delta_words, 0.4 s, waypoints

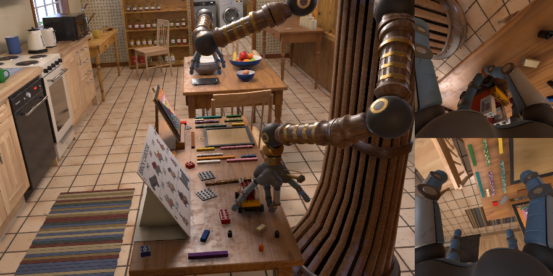R -18 523 2236, 0 100 0, -83 0 -56, 195, tips 0 -110 179, 109 0 179, 0 109 179, -109 0 179. L 200 809 1242, 0 100 0, 15 0 -99, 10, tips 0 15 178, 137 0 165, 0 -15 178, -136 0 165. Base. Camera 1598, -2 39 92, 100 4 0

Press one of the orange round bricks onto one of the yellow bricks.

Rt500500500i500500500m500500500r500500500 L right 1 up 28 close 10t500491495i487500509m500514492r514500509 B500500500
